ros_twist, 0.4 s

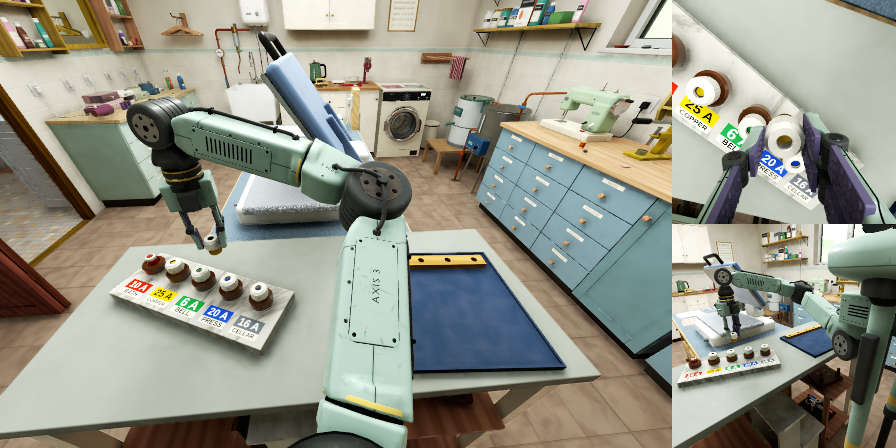R 659 275 152, 0 0 -100, 36 -93 0, 34. Base. Camera 243 -1 504, 80 -1 -60, -1 -100 0

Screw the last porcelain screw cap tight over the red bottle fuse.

twist: {linear: {x: 0.025, y: 0.244, z: -0.001}, angular: {x: -0.01, y: 0.00, z: 0.81}}
gripper: {position: 0.029}
cmd_vel: {linear: {x: 0.000, y: 0.000}, angular: {z: 0.000}}
